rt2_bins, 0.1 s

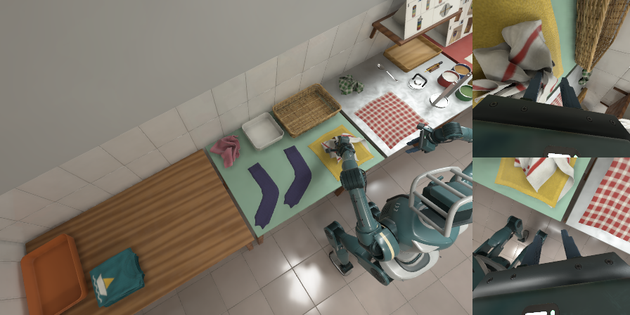R 327 -243 213, 25 24 -94, 64 -77 -3, 39. L 576 -44 75, 60 -43 -67, 55 -39 74, 37. Base. Camera 164 719 1402, 42 -12 -90, -45 -89 -10

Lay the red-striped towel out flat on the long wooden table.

0 128 128 128 128 128 128 165 129 127 127 128 128 128 169 128 128 128
